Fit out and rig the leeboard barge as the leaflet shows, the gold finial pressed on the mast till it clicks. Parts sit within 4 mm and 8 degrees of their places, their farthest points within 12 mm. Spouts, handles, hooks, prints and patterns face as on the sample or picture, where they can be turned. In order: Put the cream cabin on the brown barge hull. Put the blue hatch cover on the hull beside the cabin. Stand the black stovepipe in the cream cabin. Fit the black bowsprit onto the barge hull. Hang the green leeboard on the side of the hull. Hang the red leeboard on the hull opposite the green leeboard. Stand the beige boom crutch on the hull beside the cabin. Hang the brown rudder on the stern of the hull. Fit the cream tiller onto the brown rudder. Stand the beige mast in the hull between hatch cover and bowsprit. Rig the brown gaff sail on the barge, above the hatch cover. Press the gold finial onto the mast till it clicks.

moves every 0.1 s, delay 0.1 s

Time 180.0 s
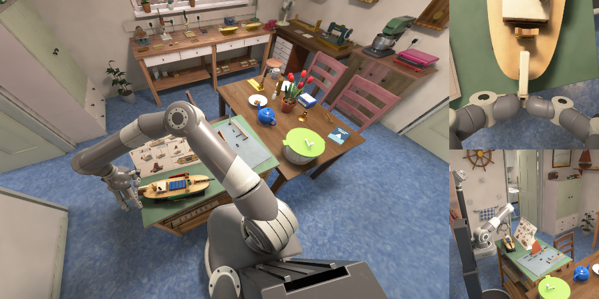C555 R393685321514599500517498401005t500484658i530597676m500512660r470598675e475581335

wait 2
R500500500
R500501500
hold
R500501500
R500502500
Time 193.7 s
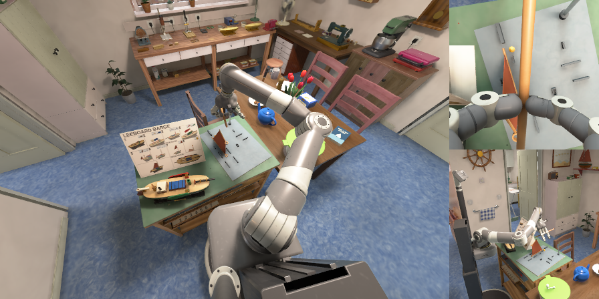C555 R501651417490597524597505524003t500486658i530602673m500512660r470612667e590607351

R450502469519508504500i500497501m500478485e488492506
R449501469521507503500e480486510
R450502468522506502500t500514491i500496502m500477484r500496503e469480514
R456503465523506502500t500515490m500476483r500494504e461474514
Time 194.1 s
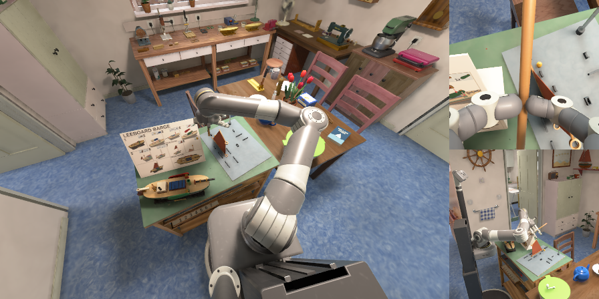C555 R479651404491584553599503513003t500486658i530599674m500511661r470610669e585602353

R462504462523505502500i500497502e452469513
R471504459521504502500r500499500e446464509
R478505458519503502500i500498501r500500499e439462504
R484506460517503501500r500499500e435469502
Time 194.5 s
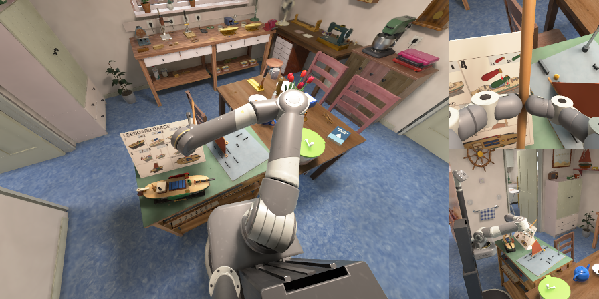C555 R464653387493562579600502507003t500486658i530596676m500512661r470605672e564588359

R489505466514503500500i500499500r500495503e437473497
R493505470511502500500r500493504e440472490
R495504471510502500500e439471484
R496504471510502500500r500497501e437473479
